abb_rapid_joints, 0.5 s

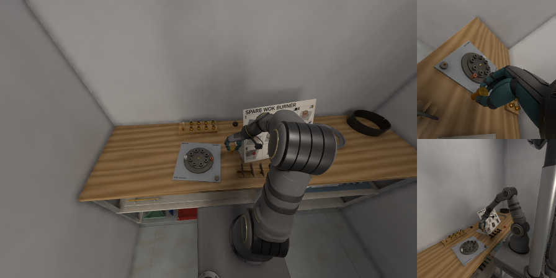R joints 10 15 -7 115 46 60 -117, 423 3 129, 0 0 -100, 29 96 0, 17, tips 13 24 104, 20 54 105, 4 53 106. Torso joints 525. Base. Camera 17 153 693, 65 -5 -76, -7 -100 0
MoveAbsJ [9.9,14.9,-7.1,115.0,46.0,60.1,-117.3], vmax, fine, tool0;
g_MoveTo 16.9;
Set_thumb [13.1,24.0,104.2];
Set_index [20.2,53.7,105.5];
Set_middle [4.4,53.3,105.5];
Set_torso [524.7];
Set_base [0.0,0.0,0.0];

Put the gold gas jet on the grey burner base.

MoveAbsJ [-5.6,26.3,1.5,101.0,41.7,62.8,-116.4], vmax, fine, tool0;
g_MoveTo 1.9;
Set_thumb [14.8,43.4,97.5];
Set_index [18.1,43.9,102.3];
Set_middle [4.4,42.9,101.3];
Set_base [0.1,0.2,0.0];
